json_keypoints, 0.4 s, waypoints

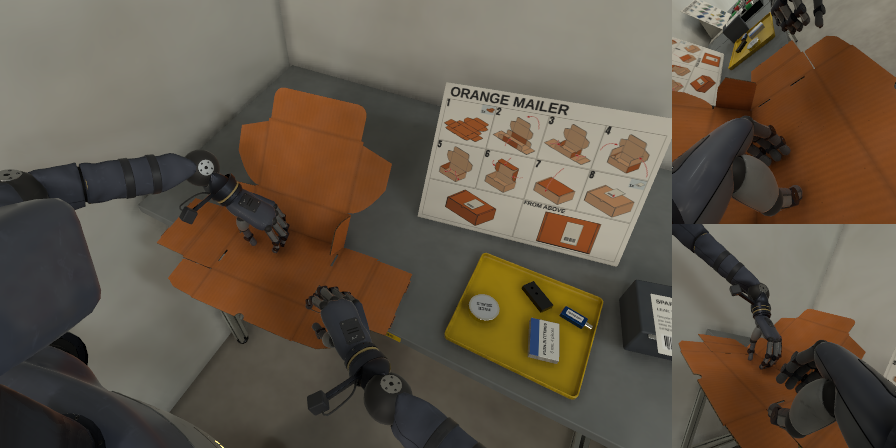R 397 56 926, 19 68 -71, 59 50 64, 26, tips 15 26 124, 21 67 125, 4 68 125, -12 68 122, -28 71 109. L 512 272 878, -1 0 -100, -23 97 1, 40, tips 15 -20 125, 21 -75 126, 4 -74 125, -13 -75 122, -28 -76 109. Base. Camera 111 -223 1675, 51 37 -78, 51 -86 -7
{"right": {"points": [374.5, -25.3, 1011.5, 383.6, 44.5, 911.6, 410.8, 67.8, 941.1], "thumb": [14.9, 26.4, 123.8], "index": [20.8, 67.4, 125.1], "middle": [4.0, 68.0, 125.0], "ring": [-12.4, 68.3, 121.8], "little": [-28.0, 70.7, 109.4]}, "left": {"points": [513.5, 272.1, 997.7, 505.0, 301.5, 877.8, 518.7, 243.2, 877.5], "thumb": [14.5, -19.7, 124.9], "index": [20.8, -74.8, 125.5], "middle": [4.2, -74.5, 125.3], "ring": [-12.5, -74.7, 122.0], "little": [-27.9, -75.9, 109.2]}, "base": [0.0, 0.0, 0.000]}

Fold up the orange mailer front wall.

{"right": {"points": [300.0, 5.2, 994.7, 336.6, 71.5, 898.7, 355.0, 95.9, 934.0], "thumb": [15.0, 25.5, 123.9], "index": [20.7, 67.0, 124.9], "middle": [4.0, 67.8, 125.0], "ring": [-12.4, 69.0, 121.9], "little": [-27.9, 71.5, 109.4]}, "left": {"points": [511.8, 274.3, 981.5, 501.9, 303.8, 861.8, 515.4, 245.1, 861.3], "thumb": [12.8, -21.3, 125.2], "index": [21.2, -72.7, 125.5], "middle": [5.0, -80.7, 127.2], "ring": [-12.5, -74.8, 121.9], "little": [-27.9, -75.4, 109.1]}, "base": [-0.3, 0.0, 0.000]}
